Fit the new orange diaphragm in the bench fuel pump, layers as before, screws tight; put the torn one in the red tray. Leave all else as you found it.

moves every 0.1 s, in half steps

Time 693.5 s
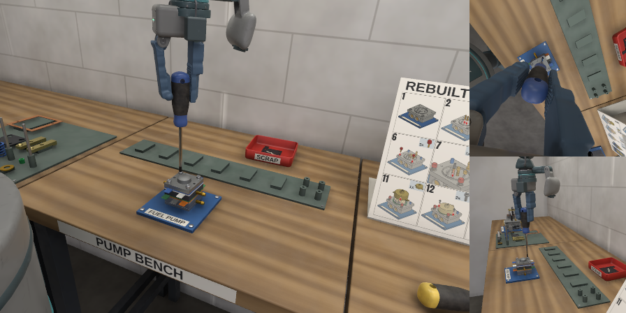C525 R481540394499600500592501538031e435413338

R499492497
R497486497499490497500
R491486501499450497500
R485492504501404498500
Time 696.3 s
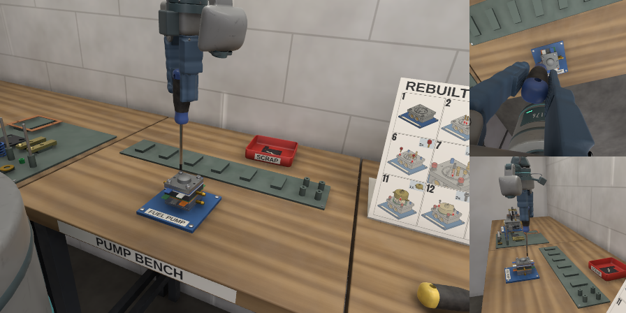C525 R482538389501600500559499419031e434411334

hold
hold
R497498498
R496500499
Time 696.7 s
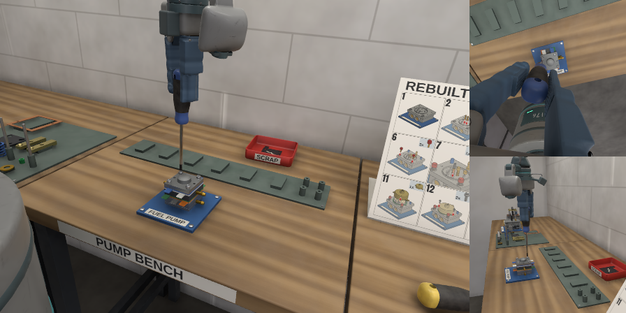C525 R482539389500600500558500419031e434411334

R496506499500498500500
R496510499500506500500
R493508492502550501500
R488504486500596503500
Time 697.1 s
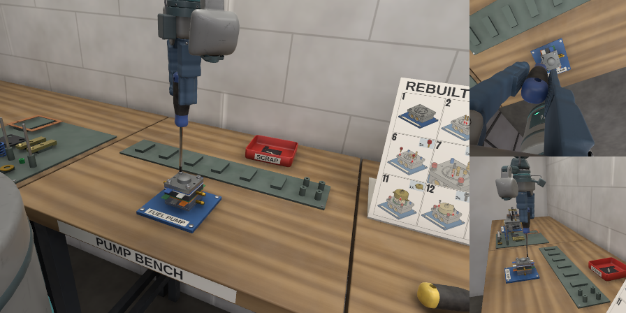C525 R481540388500600500539500408031e434411335

R484504487501622503500
R480502492499626502500
R478502496498628502500
R480502501498628502500
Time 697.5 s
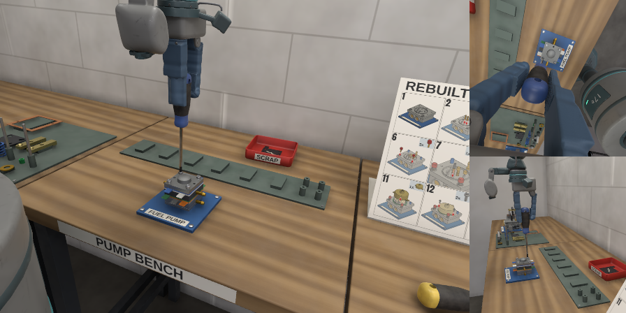C525 R478540387501600500453500412031e432411333

R482502503501628504500
R483504507502626503500
R485502510501626501500
R486502515501628503500
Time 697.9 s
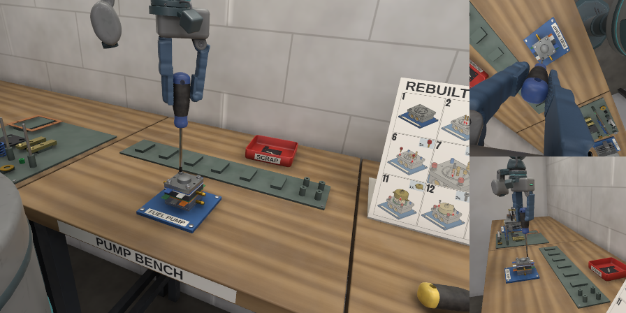C525 R475540389500600499404500470031e431410334

R493502517501628503500
R497502516502628502500
R500502516502628500500
R504502516502628499500
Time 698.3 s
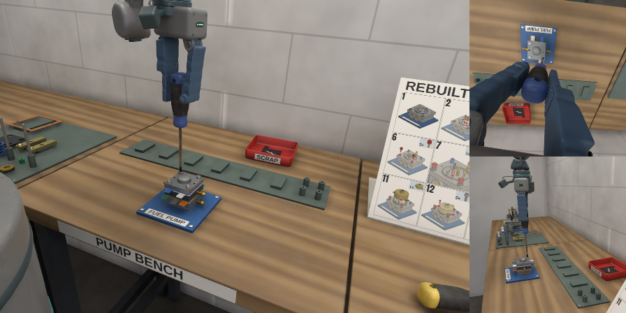C525 R475540393499600499425500566031e432411336

R507502514502626499500
R512502511501626499500
R514502508501628498500
R518502504501628498500
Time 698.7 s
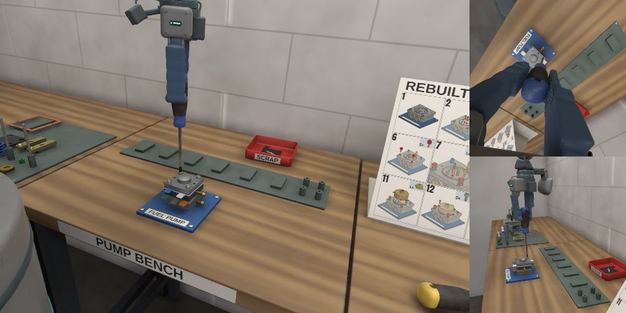C525 R477540395499600499493501600031e433412338

R518502499500628498500
R518502495500628498500
R516502492499628498500
R514502488499628498500
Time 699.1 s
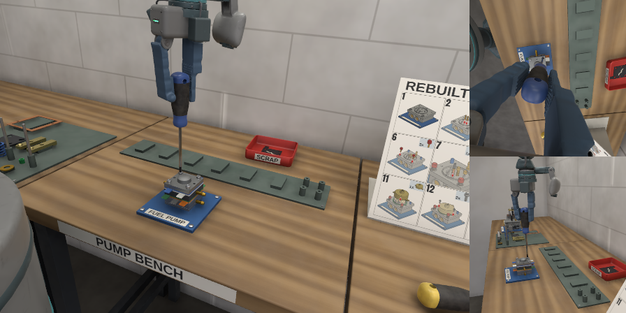C525 R481540395499600501581501559031e435413338

R511502485499628499500
R507502483497618498500
R504502489498578499500
R501502492498532500500
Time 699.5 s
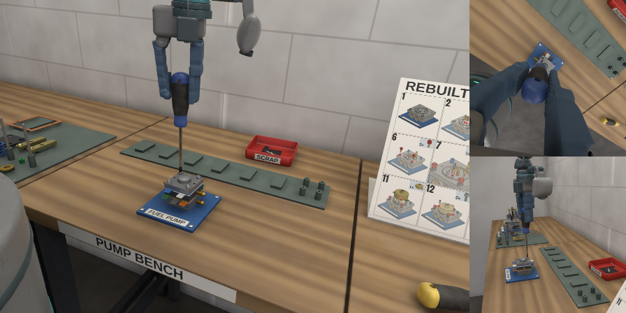C525 R482540393499600501600501495031e435412337

hold
hold
R498494496
R498486498498494498500
R494486502498460498500
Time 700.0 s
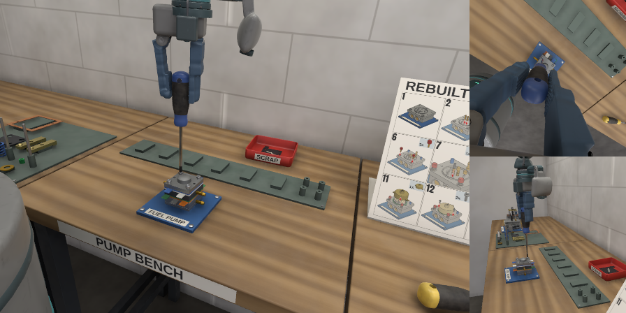C525 R482539392500600500600500496031e435412337

R492492508500422500500
R489496509502402500500
R488498509502400500500
R484496506503400499500
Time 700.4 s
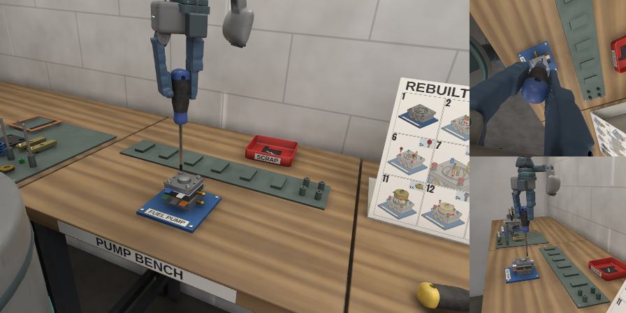C525 R481539394500600500584500554031e434412337

R483498503503400499500
R483496500501400499500
R484496499500400500500
R485496496500400500500
